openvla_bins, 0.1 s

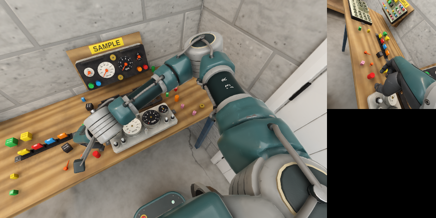R -252 140 528, 0 57 82, -96 -22 15, 21, tips 15 22 124, 15 72 126, 7 43 74, -10 40 66, -21 39 59. Base. Camera 598, 0 -57 -82

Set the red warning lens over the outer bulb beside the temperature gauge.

124 133 132 128 126 125 55 128 128 128 128 128 128 128 128 128 128 128 128 128 128 128 128 128 128
